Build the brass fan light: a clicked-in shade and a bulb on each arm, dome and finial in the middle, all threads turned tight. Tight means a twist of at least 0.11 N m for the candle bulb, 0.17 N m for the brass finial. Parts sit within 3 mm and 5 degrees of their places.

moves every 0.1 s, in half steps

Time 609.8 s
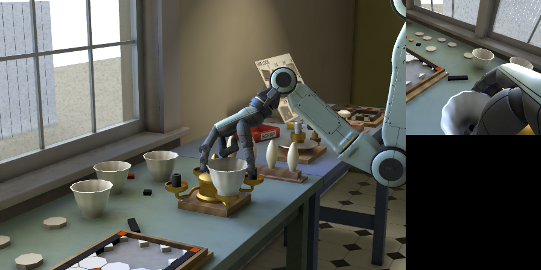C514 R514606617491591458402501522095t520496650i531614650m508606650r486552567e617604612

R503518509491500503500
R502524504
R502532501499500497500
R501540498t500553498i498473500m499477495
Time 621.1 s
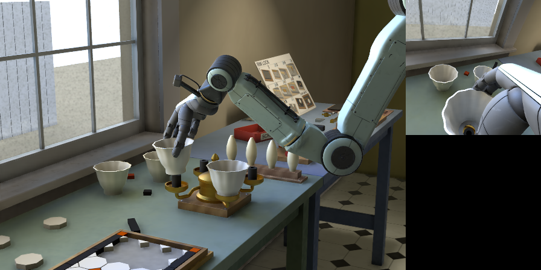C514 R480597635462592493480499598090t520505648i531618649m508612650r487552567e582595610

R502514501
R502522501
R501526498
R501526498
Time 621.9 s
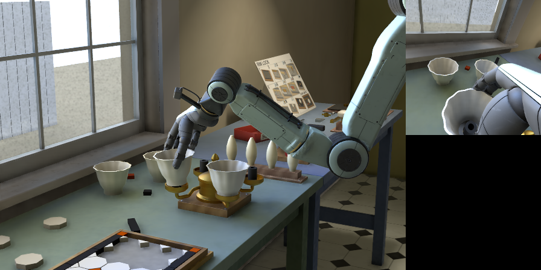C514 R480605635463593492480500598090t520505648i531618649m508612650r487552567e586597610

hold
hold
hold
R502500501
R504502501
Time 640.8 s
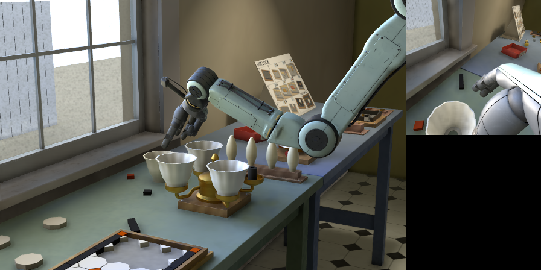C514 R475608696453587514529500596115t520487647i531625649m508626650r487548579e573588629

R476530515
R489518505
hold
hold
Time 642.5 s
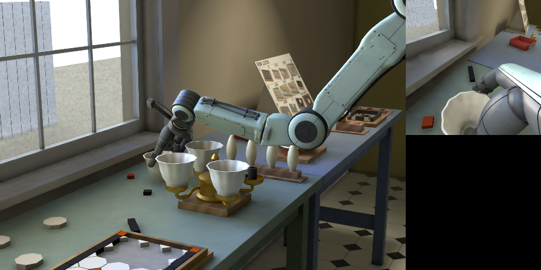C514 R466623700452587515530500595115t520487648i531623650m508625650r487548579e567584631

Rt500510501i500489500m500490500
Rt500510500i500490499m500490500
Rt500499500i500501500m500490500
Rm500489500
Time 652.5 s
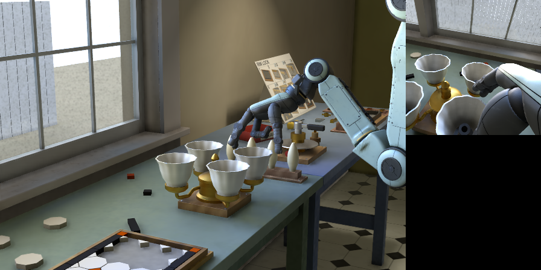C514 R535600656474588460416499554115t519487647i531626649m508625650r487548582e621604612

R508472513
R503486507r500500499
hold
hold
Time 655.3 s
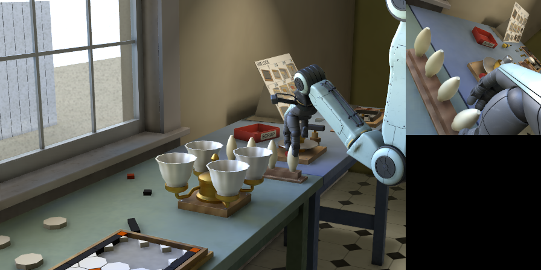C514 R567616701500600500497500600044t519525649i530588650m508588650r486548580e620604614

R500522500
R500510500
hold
hold
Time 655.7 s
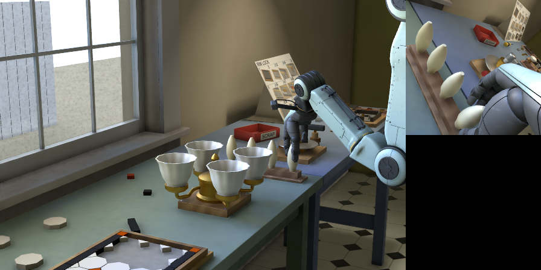C514 R567620701500600500497500600044t519525649i530588650m508588650r486548580e621604613

R498500499t500503500i500498500m500498500
R500502500t500506500i500494500m500495500
R500502500t500506500i500491500m500492500
Rt500505500i500495500m500495500
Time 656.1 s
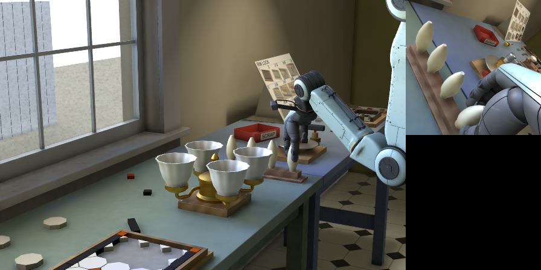C514 R567621701500600500497500600031t520530649i530580650m508581650r486548580e621604612

Rt500504500i500494500m500495500
Rt500504500m500496500
Rt500508498i500496499m500496499r500500499
Rt502525492i499489496m499489495r500500497
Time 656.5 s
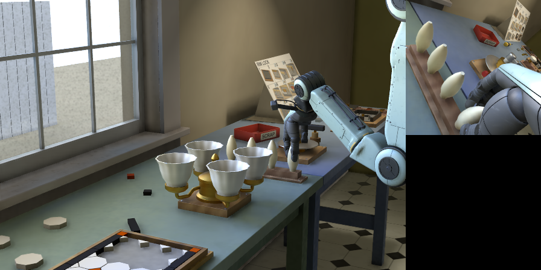C514 R567621701500600500497500600026t520533649i531577650m508579650r486548579e621604612

Rt504537485i498483493m499484492r500500496
Rt503531489i498485495m499485494r500500496
Ri497484495m500484494r500500497
Rt503528490i497485496m500485494r500500497
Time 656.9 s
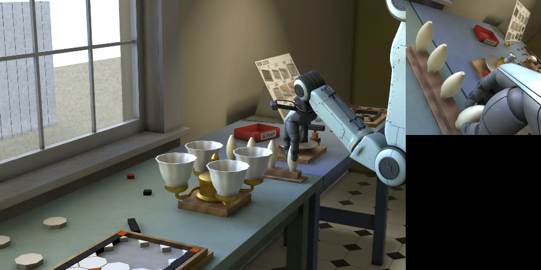C514 R567621701500600500497500600023t520535648i531577650m508578650r486549575e621604612

Rt502525492i498487496m500487495r500500497
R500494500t502522494i498489497m499488496r500501497e501494498
R500482500t501519494i498490497m499490496r500501497e501482498
R500470500t501517495i499491497r500501497e500470500
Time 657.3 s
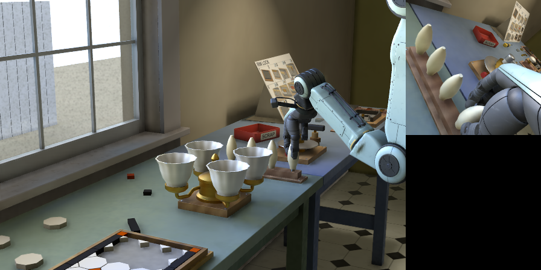C514 R567618701500600500497500600024t520535648i530577650m507578650r486550571e621602612

R500460500t501515496i499492498m500492497r500501497e500462500
R500452500e499458502
R500446500r500502498e498458503
R500452500e499458502
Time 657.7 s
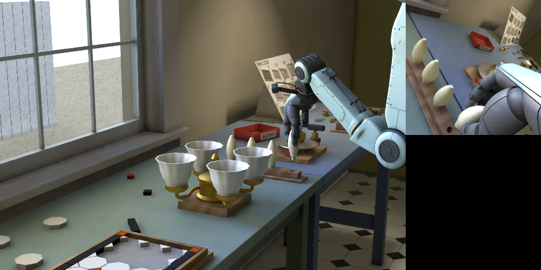C514 R567607701500600500497500600024t520534649i531577650m508578650r486551568e621593613

R500456500500502500500e500458500
R500458500e500458500
R500458500t501515496e500458500
R500458500i499493498e500458500
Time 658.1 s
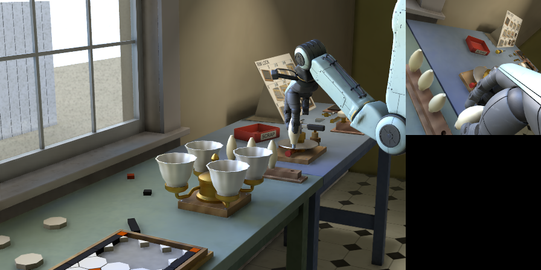C514 R567598701500600500498500600024t520534649i531577650m508578650r486552567e620584613

R500458500e501458498
R500460500e501458498
R500458500e501458498
R500458500e500458500
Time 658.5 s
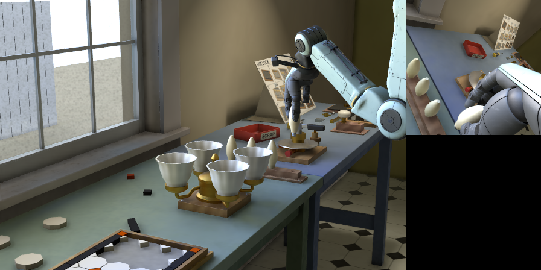C514 R567588701500600500498500600024t520534649i531577650m508578650r486552567e620574613

R500458500e501458498
R500458500e501458498
R500458500e501458498
R500464500e502458497
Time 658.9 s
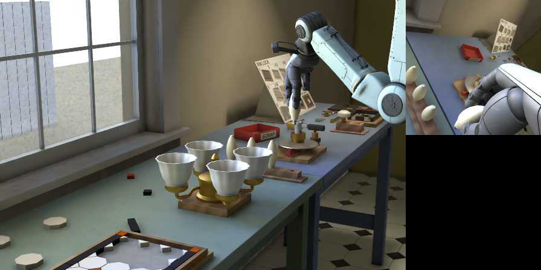C514 R567579701500600500498500600024t520534649i531577650m508578650r486552567e620565613

R500476500e504464493
R501488498e503480495
hold
hold
hold
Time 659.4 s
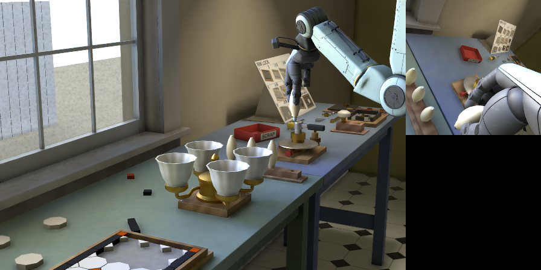C514 R567577701500600500498500600024t520534649i531577650m508578650r486552567e621560612

hold
R488498482500474500500
R476498465500448500500
R473502458500440500500
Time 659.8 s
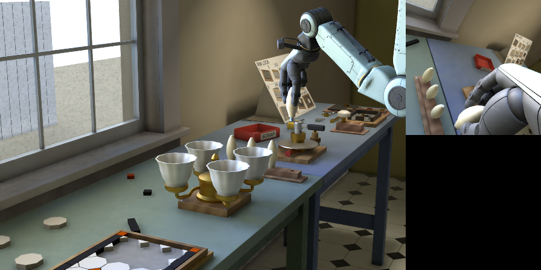C514 R564577696500600500473500596024t520534649i531577650m508578650r486552567e623560610

R471504457500438500500
R471506457499438502500
R470508458499438502500
R470508458499438502500
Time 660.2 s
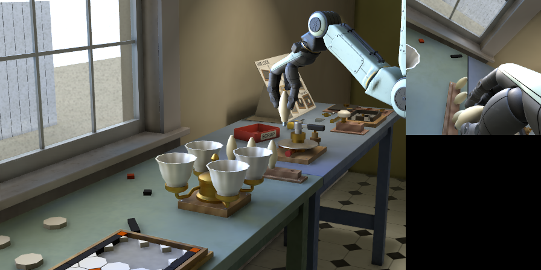C514 R557579687500600500433500574024t520534649i531577650m508578650r486552567e626560606

R471506457499438502500
R471506457499438502500
R471508457499438502500
R470508458497438501500
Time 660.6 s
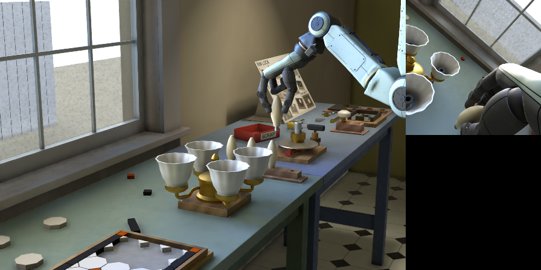C514 R551580677500600501406500535024t520534649i531577650m508578650r486552567e625560607

R470508458497438501500
R468508457497438501500
R469508456498438499500
R471506457498438499500
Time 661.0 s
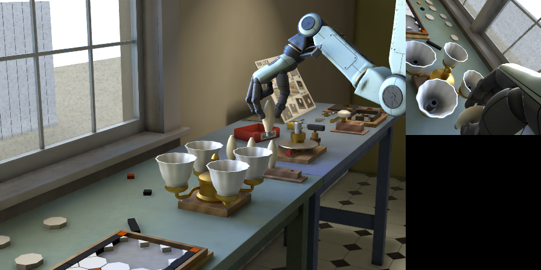C514 R544582668501600500401501489024t520534649i531577650m508578650r486552567e621560613

R471508457497438501500
R470510458497438501500
R470512458497438501500
R472518460498438499500
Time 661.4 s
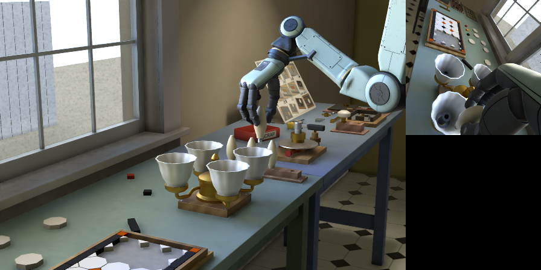C514 R538585659501600500416501446024t520534649i531577650m508578650r486552567e614559620

R474526463498440499500
R479536470497440501500
R483542475497440501500
R488544485498452499500
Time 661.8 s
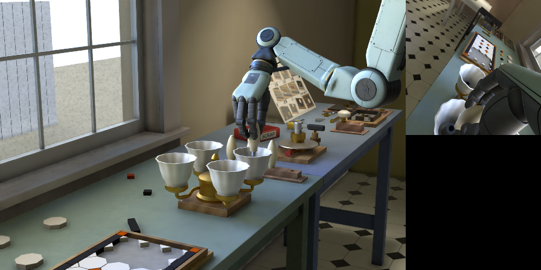C514 R533593653501600500448500414024t520534649i531577650m508578650r486552567e606557625

R494542494500468500500
R499526497500484500500
R503508499500494500500
hold
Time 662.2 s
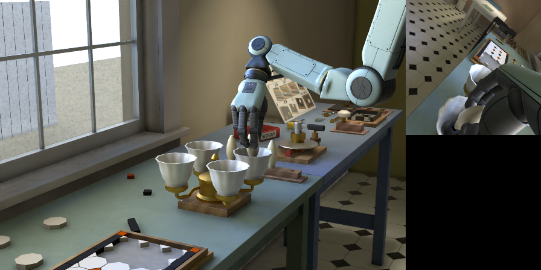C514 R533598652501600500458500409024t520534649i531577650m508578650r486552567e604557627

R500498500
hold
hold
R500508500500496500500
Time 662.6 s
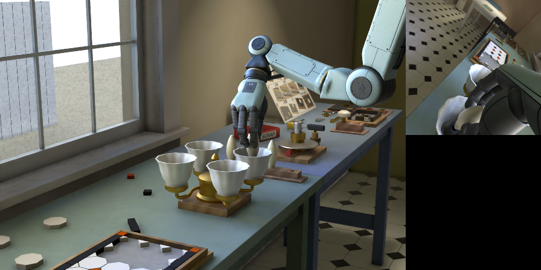C514 R533598652501600500458500409024t520534649i531577650m508578650r486552567e604557627

R500518500500494500500
R500520500500494500500
R500518500
R498510499500498500500
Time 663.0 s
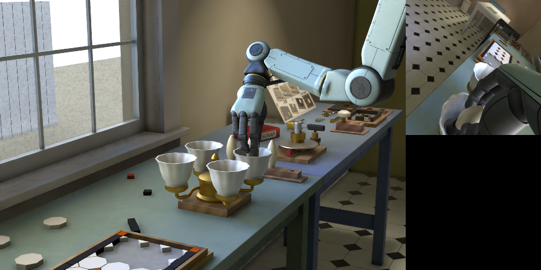C514 R533602652502600500462500408024t520534649i531577650m508578650r486552567e603557627

hold
Ri498492498
hold
R500504500500508500500
R500504500500544500500
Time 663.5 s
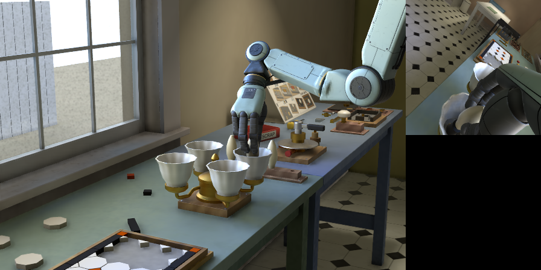C514 R533602652502600500460500408024t520534649i530577650m508578650r486552567e603557627

R500504500500580500500
R501504498500596500500
R499504497502596501500
R498504499502590501500
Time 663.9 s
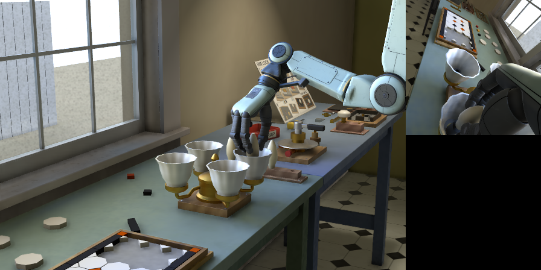C514 R533602652501600499413501451024t520534649i530576650m508578650r486552567e618560615

R500504500502582501500
R500504500501574503500
R500504500501568503500
R500504500500562500500
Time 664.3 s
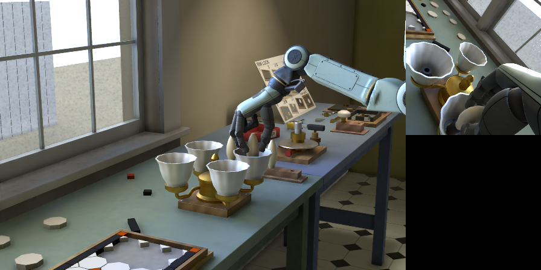C514 R533602652500600498400500506024t520534649i530576650m508578650r486552567e630560604

R500504500500558500500
R500504500502558501500
R500504500502556501500
R500504500500554500500
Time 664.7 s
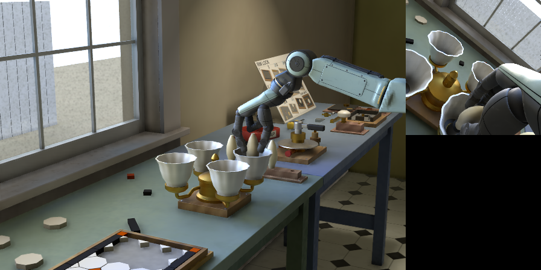C514 R532602652499600499412500547024t520534649i530576650m508578650r486552567e636559602

R500504500500554500500
R500504500501554498500
R500504500501556498500
R500504500500560500500
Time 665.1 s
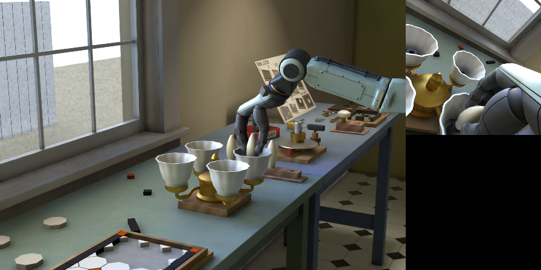C514 R532602652499600499438500578024t520534649i530576650m508578650r486552567e636559605

R500504500500564500500
R500504500500570500500
R500504500501576498500
R500504500499580497500
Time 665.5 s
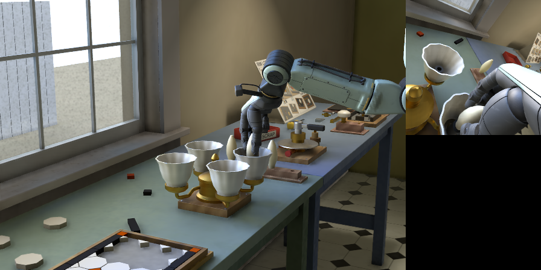C514 R532602652498600500485500599024t520534649i530576650m508578650r486552567e626560609

R500502500498562499500
R500502500501528498500
R500502500501508498500
hold
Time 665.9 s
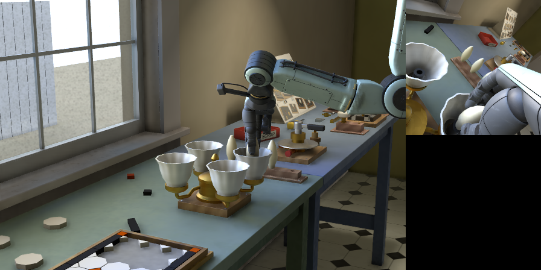C514 R532602652498600501512499599024t519534648i530576650m508578650r486552567e618560610

Rt501515496m501493497
R502502501498498499500t500507499i499496499m500497499
R503502499499498497500t499500500i500501500m499500500
R501504498499498497500t500499500m499500500
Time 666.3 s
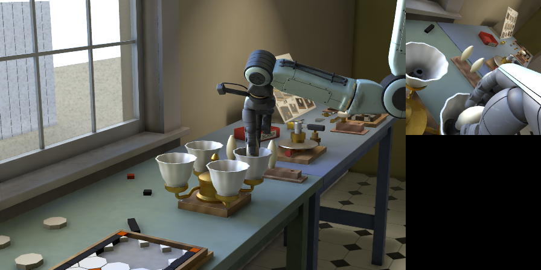C514 R532602652499600500512500599026t519533649i530577650m508579650r486552567e617560610

Ri500501500m500501500
R503502499500494500500t500499500
R503502499500490500500t500499500i500501500m500502500
R501500498500470500500t500496500i500505500m500505500r500499501
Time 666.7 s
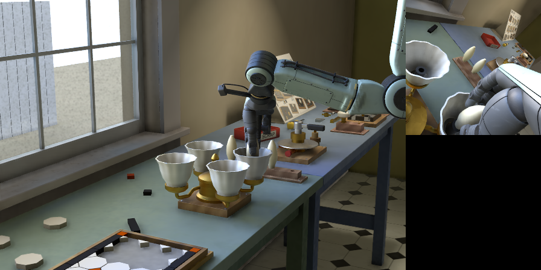C514 R532602652500600500507500600029t519531649i531579650m507580650r486552567e619560610

R501498498500442500500t500496500i500506500r500498506
R503496499500428500500t500498500m501502500r500497508
R502496501500428500500i500501500r500498508
R502498501501432503500r500499506
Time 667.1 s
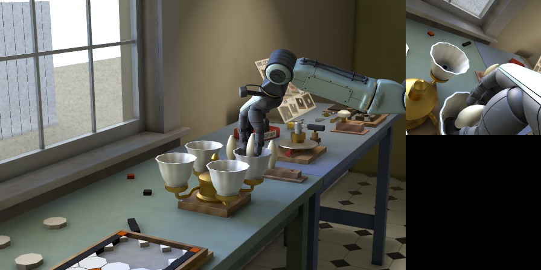C514 R533602652501600500460500592037t519528649i531585650m508584650r486549575e631560608

R500500500501438503500r500500504
R500498500500442500500
R501498503500444500500r500500501
R501500503499446502500
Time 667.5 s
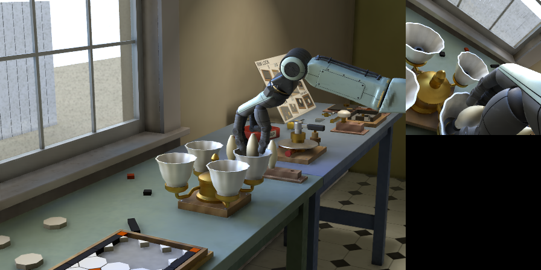C514 R533602652501600500424501565037t519528649i530584650m508584650r486549579e637559604

R500500500499448502500
R500498500501446503500
R500500500500446500500
R501500503500446500500
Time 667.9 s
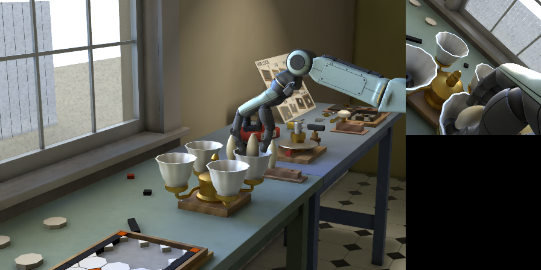C514 R533602652500600500404500529037t519528649i530584650m508584650r486548579e635559602

R501500503500442500500
R499500502500438500500
R500500500498434499500
R499500502498430499500
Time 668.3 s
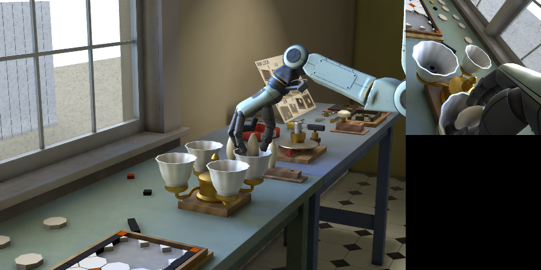C514 R533602652500600500401500483037t519528649i530584650m508584650r486548579e626560607

R499500502500422500500
R499500502501414498500
R499502502499408497500
R499500502499402497500
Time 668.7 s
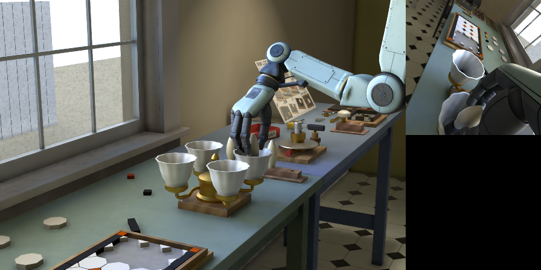C514 R533602653499600501431500428037t519528649i530584650m508584650r486548579e612559620

R500498500499420497500
R500498500499460497500
R501500498499488497500
hold
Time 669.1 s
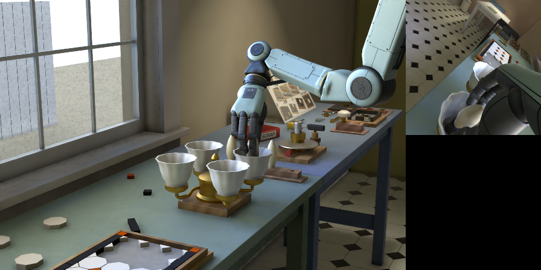C514 R533602653500600500462500407037t519528649i530584650m508584650r486548579e604557627

hold
R500500500500502500500t500504500i500496500m500497500
R500502500500504500500t500506500i500494500m500495500
Ri500494500m500495500
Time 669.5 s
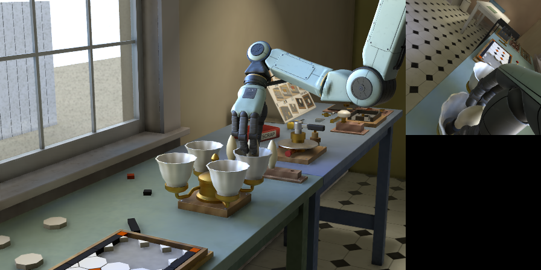C514 R533602653500600500461500408030t519532649i530581650m508581650r486548579e604557627

R501500498500504500500t500501500i500498500m500498500
R500500500500510500500t502513497i499493498m500495498r500500499
R500500500500520500500t503527491i498487496m499489495r500500496
R500500500500552500500t504533488i498484495m499486494
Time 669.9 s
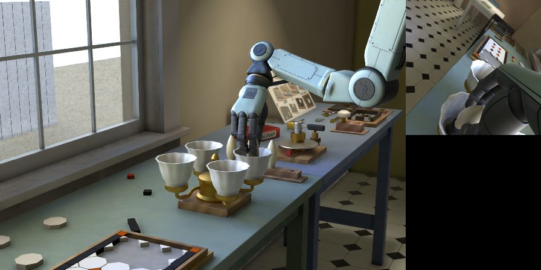C514 R533602653500600500456500410025t519534649i530578650m508579649r486549579e606557625

R501500498500582500500t503530489i498485495r500500496
R501500498500592500500t503531488i498483494m499485494r500500497
R501500498502590501500t503528490i498484495m500486495r500500497
R501500498502584501500t504526491i498486496m500487496r500501497
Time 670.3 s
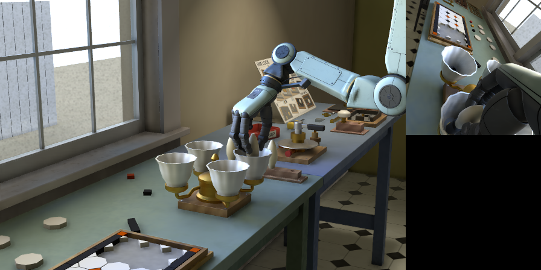C514 R533602653501600500410500457023t519535648i531578650m508578649r486549573e620560613

R499500497502576501500t503524492i498487496m500488496r500501497
R501500498502570501500t503522493i498488496m500490496r500501497
R501500498502566501500t503519494i498490497r500501497
R499500497500560500500t503517495m500492497
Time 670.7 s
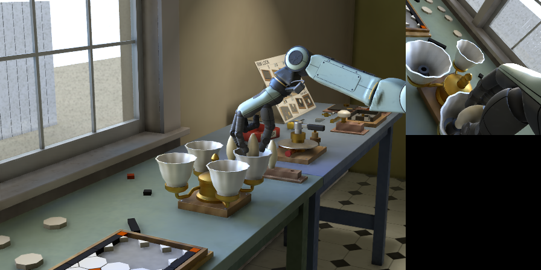C514 R533602652500600500401500511024t519535648i531578650m508578649r486550569e631560603

R498500499500556500500i498491497r500502498
R500500500502554501500t503518495i498490497
R501500498503554499500t503520494m499491497
R499500497501554498500t502521494i498488497m499490497
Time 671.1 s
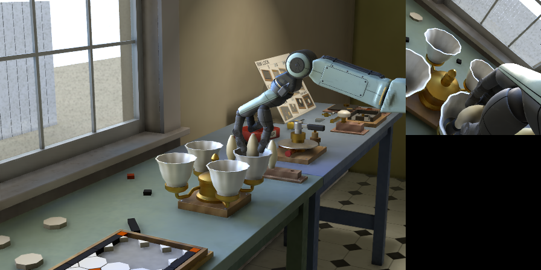C514 R533602652500600500414500550024t519535648i531578650m508578649r486552567e637559603

R498500499500552500500
R500500500500554500500m500490496
R500500500500558500500i499489497
R500500500500560500500t502519495i499490497m500492497
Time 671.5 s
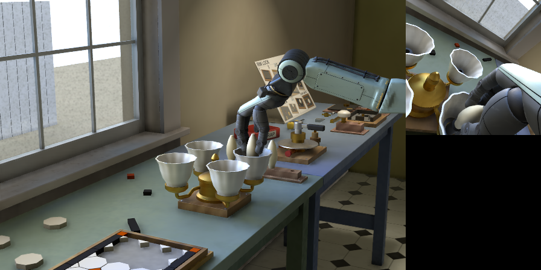C514 R533602652500600500442500581024t519535648i531578650m508578649r486552567e636559606

R500500500500564500500t502518495
R498500499498568499500t502517495m500493497
R498500499498576499500i498491497
R498500499500576500500t502516496
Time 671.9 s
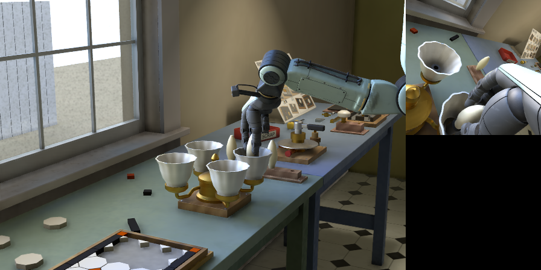C514 R533602652499600500491500600024t519535648i531578650m508578649r486552567e624560609

R498500499501548498500t502517495
Rt502519494i498490497m500492497
R500498500498502499500t503520494
Ri498489497m499491497
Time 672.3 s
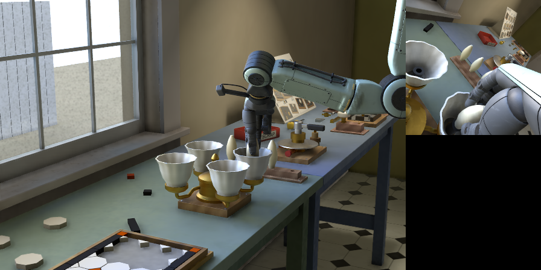C514 R533602652500600501513499599024t519535648i531578650m508578649r486552567e617560610

Rt502515496i499491498m499493498
R500500500500498500500t500505499i500497499m500498499
Rt500499500i500501500m501500500
R500500500500498500500m501501500
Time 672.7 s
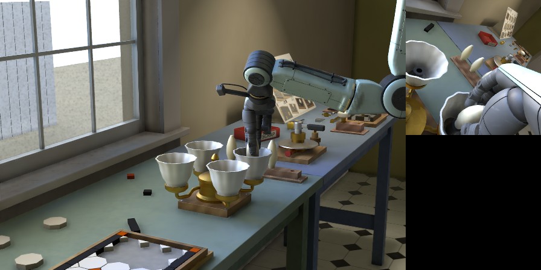C514 R532602652500600500512500599025t519534649i531578650m508579649r486552567e617560610

R500500500500496500500m500501500
R500500500500492500500t500499500i500501500m500501500
R500500500500484500500t500497500i500503500m500503500
R503500499500458500500t500496500i500504500m500505500
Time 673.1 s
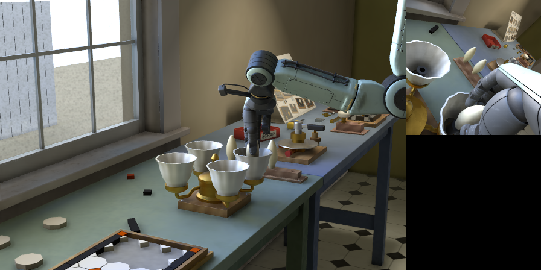C514 R532602652500600500505500600030t519532649i531581650m508581650r486552567e619560610

R503500499500432500500m500503500r500500501
R503500499500426500500r500498505
R502498501499430502500m500499500r500499506
R500500500499434502500r500499506
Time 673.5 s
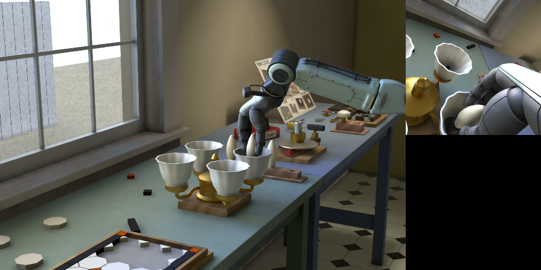C514 R533602652501600500455500589036t519529649i531584650m508584650r486550572e632560607

R500500500501438503500r500499506
R500500500501442503500r500498505
R502500501500446500500r500498504
R502500501500448500500
